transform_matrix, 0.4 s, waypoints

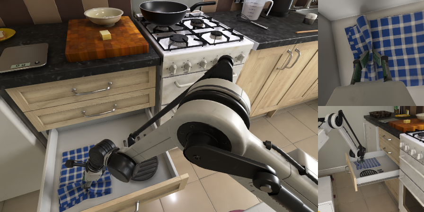R 645 -532 492, 50 -2 -87, -3 -100 1, 6. Camera 451 -163 1258, -27 -67 -69, -94 35 3
matrix: 0.868 -0.029 0.496 0.645 -0.021 -1.000 -0.022 -0.532 0.496 0.009 -0.868 0.492; gripper: 0.006

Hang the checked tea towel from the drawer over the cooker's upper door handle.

matrix: 0.858 -0.022 0.513 0.613 0.125 -0.960 -0.250 -0.534 0.498 0.279 -0.821 0.658; gripper: 0.004
